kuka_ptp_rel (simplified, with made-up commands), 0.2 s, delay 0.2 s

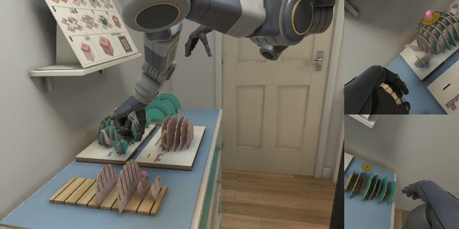R joints 50 70 -51 99 51 -97 27, 540 -269 316, 0 0 -100, 100 0 0, 96, tips 15 -12 123, 21 106 124, 4 106 125, -13 107 122, -28 104 102. L joints 68 97 -118 116 43 -50 85, 449 287 138, -3 -2 -100, -97 -23 3, 13, tips 15 -33 124, 24 -60 125, 7 -61 125, -10 -40 66, -21 -39 60. Torso joints 692. Base. Camera -56 787 436, 56 -77 -32, -82 -57 -6

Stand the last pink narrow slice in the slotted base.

L: PTP_REL {A1 2.67, A2 1.57, A3 -2.09, A4 -3.31, A5 2.64, A6 5.59, A7 -4.77}
L: GRIP(13.2)
